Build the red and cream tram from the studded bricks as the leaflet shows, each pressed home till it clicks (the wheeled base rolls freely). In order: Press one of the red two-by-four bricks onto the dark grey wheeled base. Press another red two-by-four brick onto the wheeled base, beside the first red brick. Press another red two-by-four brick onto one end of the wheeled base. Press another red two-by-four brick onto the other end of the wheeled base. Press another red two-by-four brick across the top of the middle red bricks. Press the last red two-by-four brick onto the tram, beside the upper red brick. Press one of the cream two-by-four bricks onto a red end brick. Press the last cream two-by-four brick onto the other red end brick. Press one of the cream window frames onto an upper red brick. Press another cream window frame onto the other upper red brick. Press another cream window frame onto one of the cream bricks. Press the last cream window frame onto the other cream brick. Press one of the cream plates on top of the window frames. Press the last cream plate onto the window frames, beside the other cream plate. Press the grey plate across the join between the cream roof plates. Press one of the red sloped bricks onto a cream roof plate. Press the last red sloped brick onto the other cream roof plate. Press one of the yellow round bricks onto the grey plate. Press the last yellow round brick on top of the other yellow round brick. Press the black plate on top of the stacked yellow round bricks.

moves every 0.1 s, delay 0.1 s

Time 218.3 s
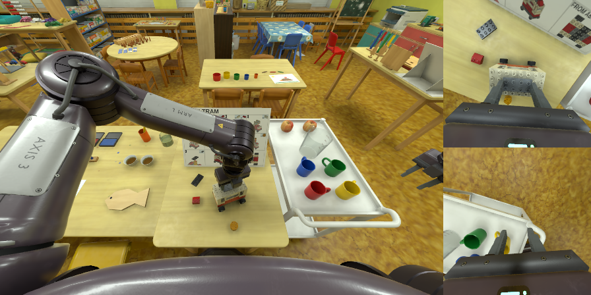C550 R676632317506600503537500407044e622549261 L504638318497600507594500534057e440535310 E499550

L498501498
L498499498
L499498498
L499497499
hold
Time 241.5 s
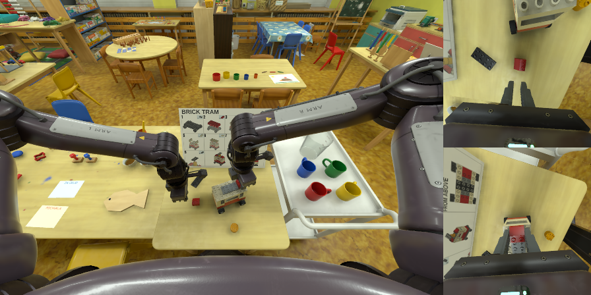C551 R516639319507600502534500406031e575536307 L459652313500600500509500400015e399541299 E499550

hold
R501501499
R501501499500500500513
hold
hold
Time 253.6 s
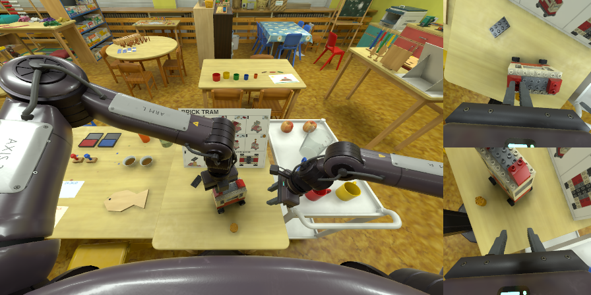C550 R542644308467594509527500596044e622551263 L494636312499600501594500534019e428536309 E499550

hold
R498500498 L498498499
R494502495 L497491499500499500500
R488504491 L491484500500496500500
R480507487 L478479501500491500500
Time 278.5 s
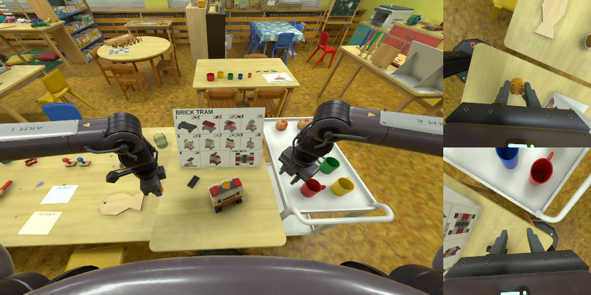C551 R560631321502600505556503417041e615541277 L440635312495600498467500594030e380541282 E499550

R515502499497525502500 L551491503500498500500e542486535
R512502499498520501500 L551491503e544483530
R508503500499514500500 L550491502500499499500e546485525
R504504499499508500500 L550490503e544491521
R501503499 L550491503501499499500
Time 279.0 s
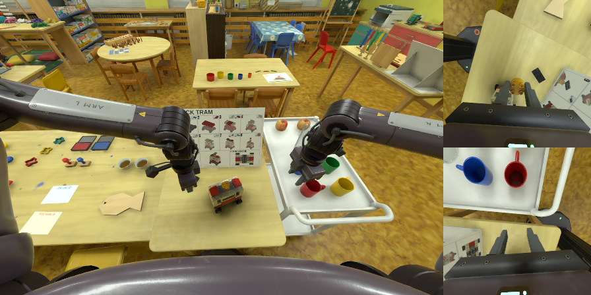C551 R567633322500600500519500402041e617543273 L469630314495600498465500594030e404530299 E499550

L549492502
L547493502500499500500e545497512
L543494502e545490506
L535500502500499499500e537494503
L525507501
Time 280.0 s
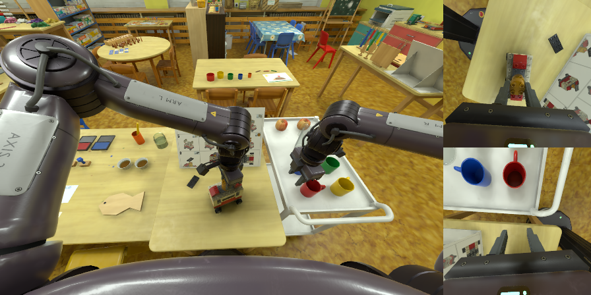C551 R567633321500600500518500402041e617543273 L500631316496600498463500593030e437529308 E499550

hold
hold
hold
R498498499 L498499499
L497500499
R498499499
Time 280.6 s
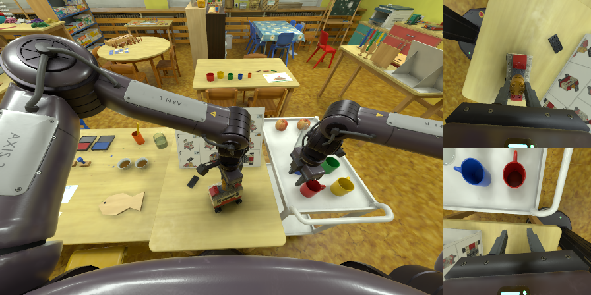C551 R567633321500600500518500402041e617543273 L500631316496600498463500593030e436529308 E499550

hold
L499499499
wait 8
L499500500500499501500
L500501500
L500501500
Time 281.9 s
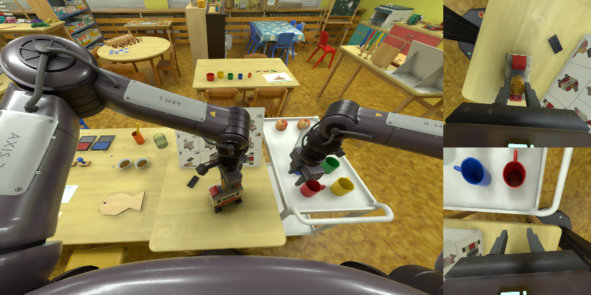C551 R566633322500600500518500402041e617543273 L500631316495600498462500593030e437530308 E499550

L499501500
L499502499
L499503499
L499505499
L499507499
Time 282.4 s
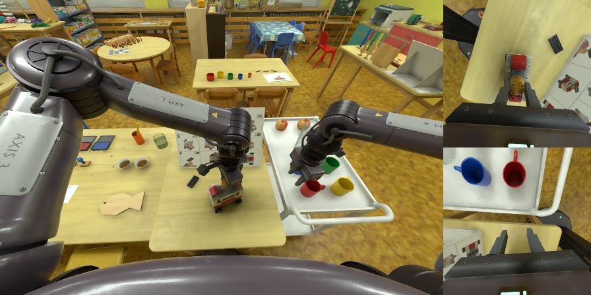C551 R566633322500600500518500402041e617543273 L500632316495600498462500592030e437530308 E499550

L498509499
L498510499
L497510498500500500500
L497509498
L498505498
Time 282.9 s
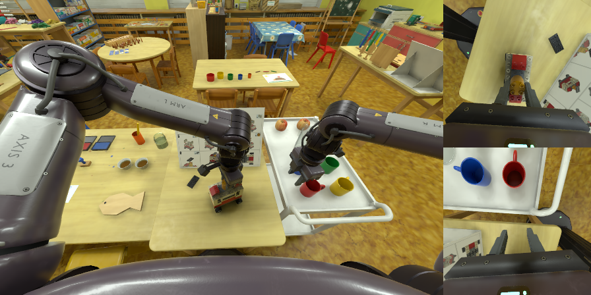C550 R566633322500600500518500402041e617543274 L500633317495600499462499592030e438531309 E499550

L498501498
L498500498
hold
R499498498
hold
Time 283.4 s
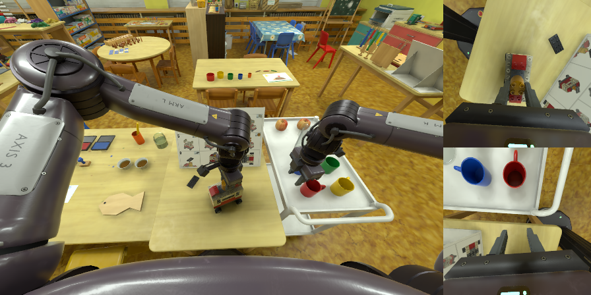C551 R566633322500600500518500402041e617543273 L500633316495600498462500592030e437531308 E499550

L499500499
hold
L499500499500500500540
L499500499500500500540
L499500499500500500540
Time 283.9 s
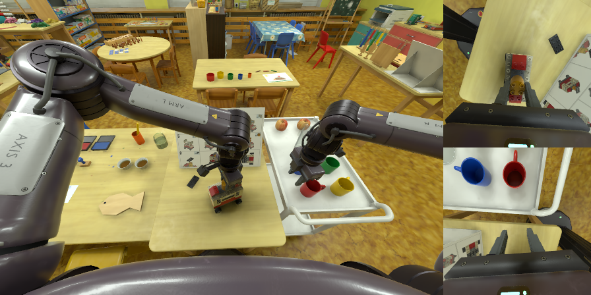C551 R566633321500600500518500402041e617543273 L500633316495600498462500592030e437531309 E499550

L499500499500500500540
L499499499
hold
hold
hold
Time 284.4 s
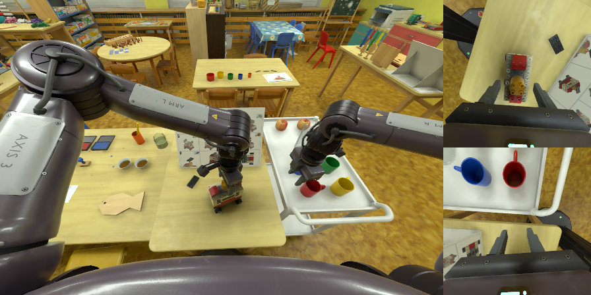C551 R566633321500600500518500402041e617543273 L500633316495600498462500592070e437531309 E499550

L499497499500501500500
L499491499500503500500
L495483501501506500500e496486495
L487475506501511499500e487480492
L476474511500516499500
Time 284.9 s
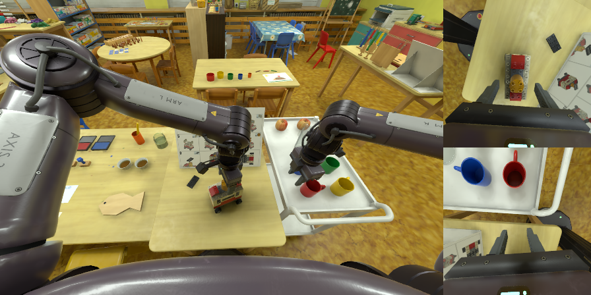C551 R566633321500600500518500402041e616543273 L498628317495600499469499595076e434525306 E499550

L464484517499518499500
L455495522500517499500
L453501524500517499500e467494489
L456510522500518499500
L463523518500519499500
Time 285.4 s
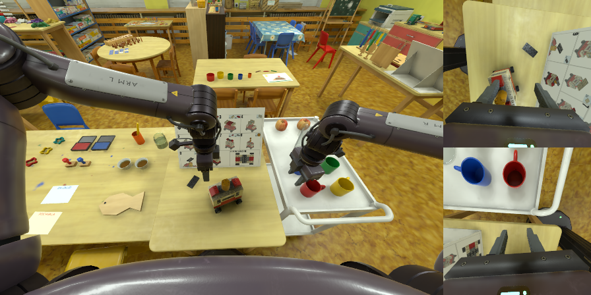C551 R567633321500600500518500402041e617543273 L477623329497600500502500600076e416521301 E499550

L471537514500519499500
L480545510500518499500e493528509
L485548507500516499500e496533511
L487545506500515499500e494536509
L489540504501513499500e495535507
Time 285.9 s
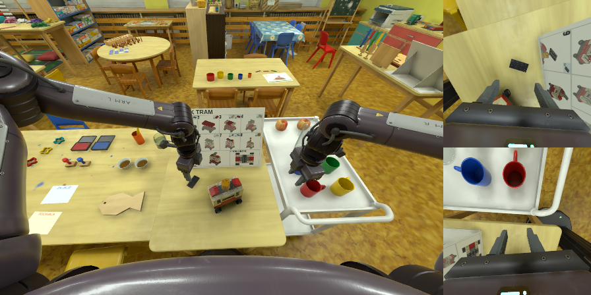C551 R567633321500600500518500402041e617543273 L465643335499600500532501595076e412532304 E499550

L491533503501510500500e497531505
L493525502501507500500e498523503
L496517501500504500500
L498509500500502500500
L499503499
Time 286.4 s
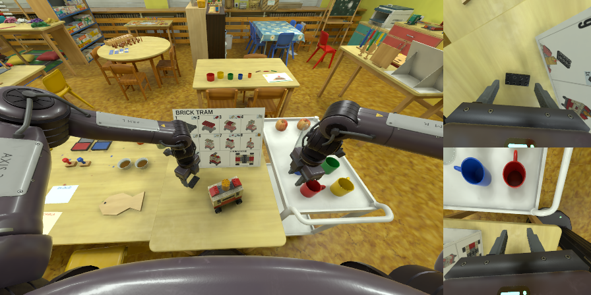C551 R567633321500600500518500402041e617543273 L461661337499600500548500588076e410547306 E499550

hold
hold
L500504499
L501509498500501499500
L501513498
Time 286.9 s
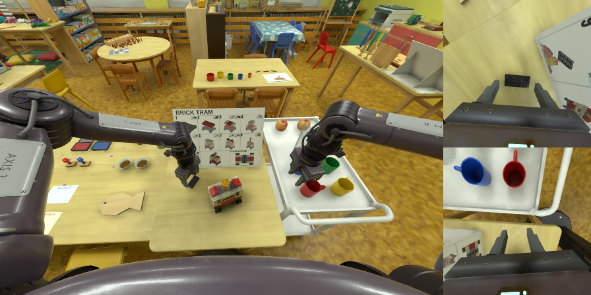C551 R567634321500600500518500402041e617543273 L461663337499600500549500587076e411548306 E499550

L500515499e504516502
L500512499e501515501
L499507499e499511501
L499503499e500506500
L499502499e501504502
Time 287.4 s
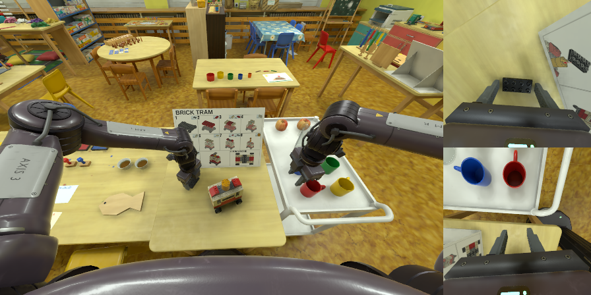C551 R567633321500600500518500402041e617543273 L462669337500600500550500587076e411554307 E499550

hold
hold
hold
L500499499500500500460
L500499499500500500460
L499499499500500500460
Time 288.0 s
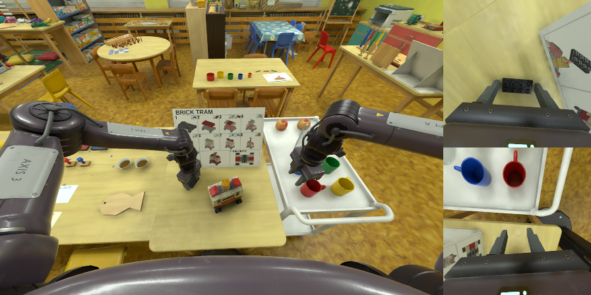C551 R567633321500600500518500402041e617543273 L462669337500600500550500587076e411554307 E499550

hold
L499500499501500500460
L499500499501500500490
L500496499500499500490
L501491498500499500490
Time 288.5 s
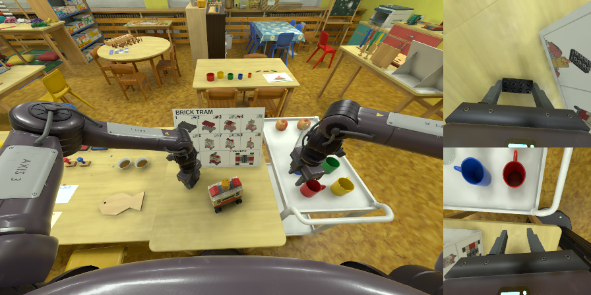C551 R567633321500600500518500402041e617543273 L462669337500600500549500587063e411554307 E499550

L505481496500496500500
L509470494500491500500
L514461491500486500500
L517456489500483500500
L519454489500482500500e505482500
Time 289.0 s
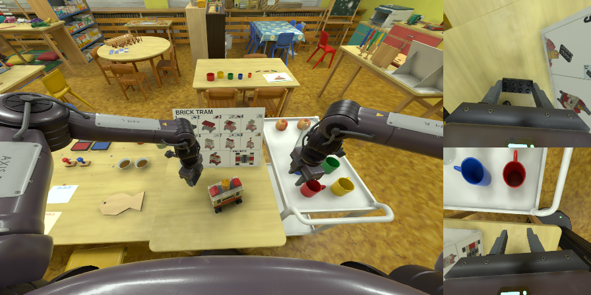C551 R567633321500600500518500402041e617543273 L467654334500600501534499594063e409549306 E499550

L519454489499482500500e506480500
L520455488499481500500e510476500
L520455487500481500500e513469498
L524459485500481500500e519467498
L531468481500479500500e526470499
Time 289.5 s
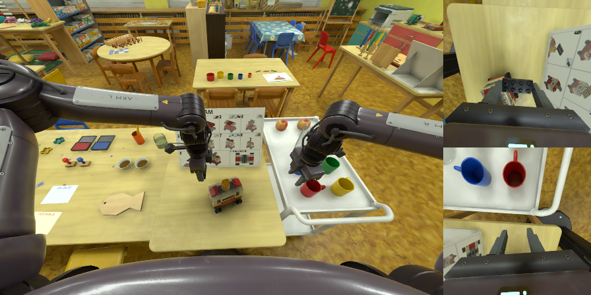C551 R567633321500600500518500402041e617543273 L478629328500600501499499600063e412535305 E499550

L536480479500480500500e531479502
L537492479500482500500e532494506
L533503482500485499500e528505508
L524511486500490499500
L514512491500494499500
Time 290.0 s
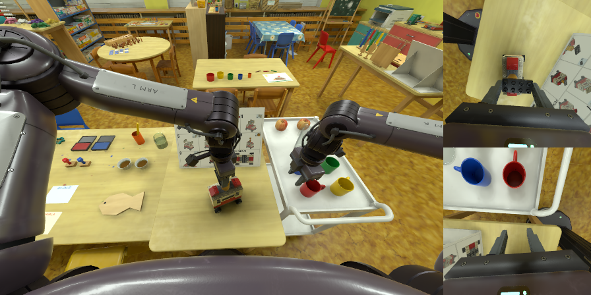C550 R566633322500600500518500402041e616543273 L497623318499600501466499594063e427527306 E499550

L505511495
L500507498
L499503499500500500500
hold
hold
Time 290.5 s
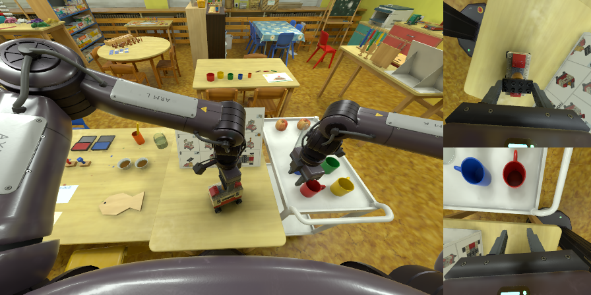C551 R566633321500600500518500402041e617543273 L500627316500600500462499593063e432530308 E499550

hold
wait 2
L499500499500500499500
hold
L499501499500501499500
L499501500
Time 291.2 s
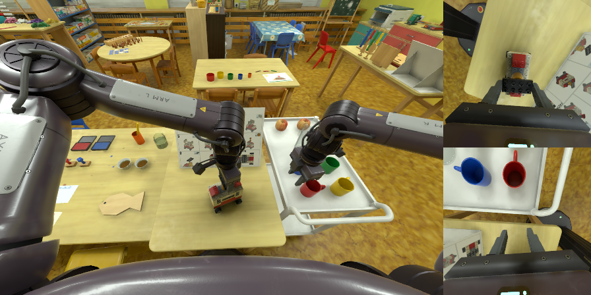C551 R566633321500600500518500402041e617543273 L500628316500600500462500593063e431531308 E499550

L499502499
L499502499
L499504499
L499507499
L499510499
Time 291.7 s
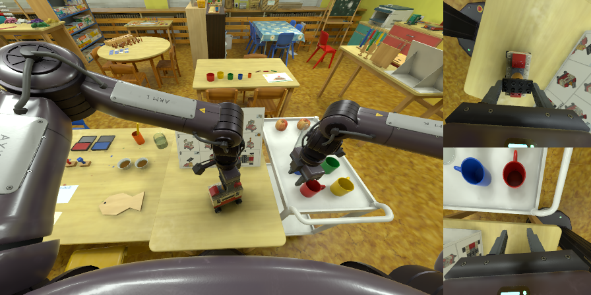C550 R566633322500600500518500402041e617543273 L500629316501600500463500593063e431531308 E499550

L498511499
hold
L497510498
L497506498
L497501498
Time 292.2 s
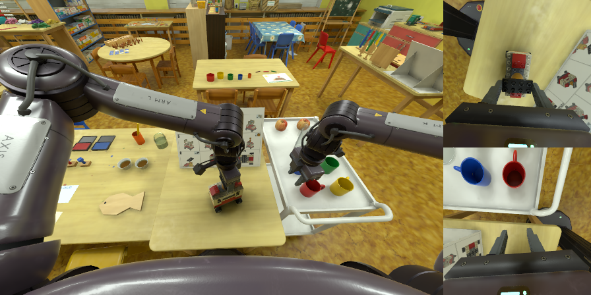C550 R566633322500600500518500402041e617543274 L500630317501600501463500593063e431532309 E499550

hold
hold
L499500498
hold
hold
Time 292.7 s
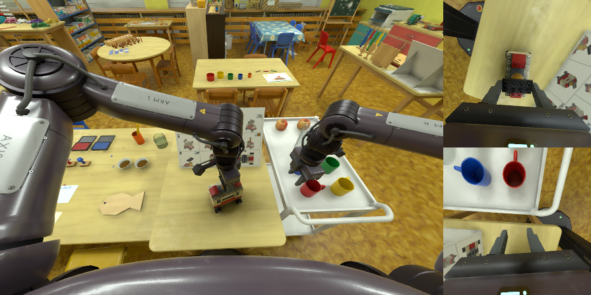C550 R566633322500600500518500402041e617543273 L500629316501600500463500593063e431532309 E499550

hold
L499500499499500500510
hold
hold
hold
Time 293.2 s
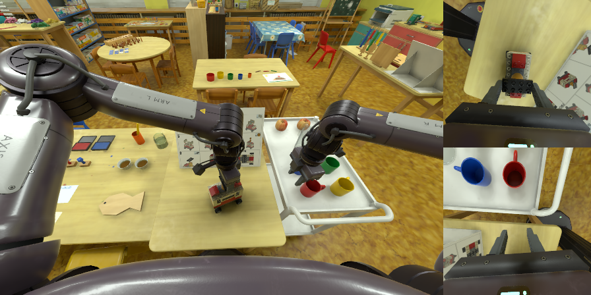C551 R566633321500600500518500402041e617543273 L500629316501600500463501593063e431532308 E499550

hold
hold
L499497499
L498491499
L493484499
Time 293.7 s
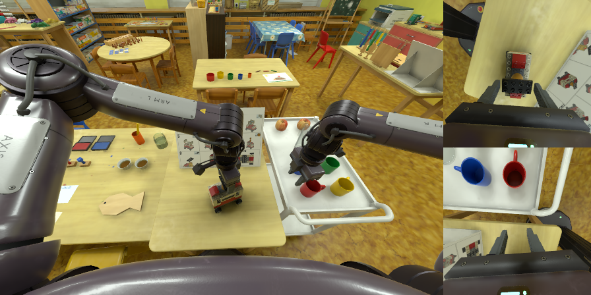C551 R566633321500600500518500402041e617543273 L500629316501600499463501593073e431532308 E499550

L480478500e481486492
L466478500e468485488
L454485501e459491485
L448491501e455495482
L450495501
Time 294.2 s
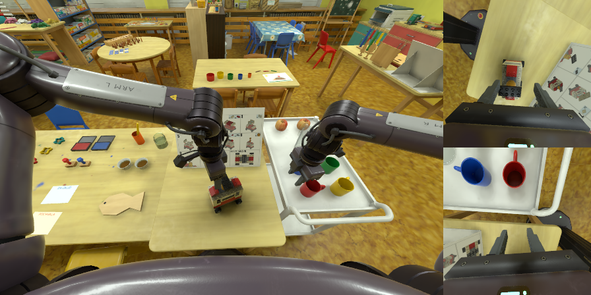C550 R566633321500600500518500402041e617543273 L483619317501600500463501593073e411525301 E499550

L455498501
L463499501
L473499500
L482500499
L489500500
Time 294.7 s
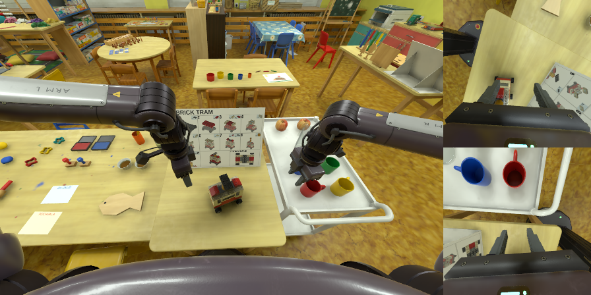C550 R567633322500600500518500402041e617543273 L464618318501600500463501593073e397527293 E499550

L495500500
hold
hold
hold
hold
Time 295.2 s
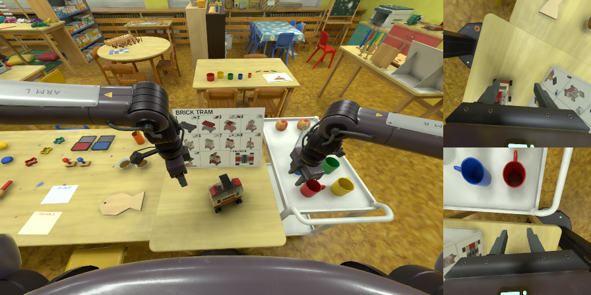C551 R567633322500600500518500402041e617543273 L461619318501600500463501593073e395527292 E499550

hold
hold
hold
hold
hold
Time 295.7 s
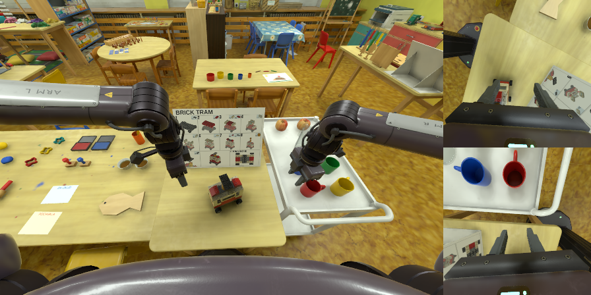C551 R567633322500600500518500402041e617543273 L461619318501600500463501593073e395527292 E499550

done
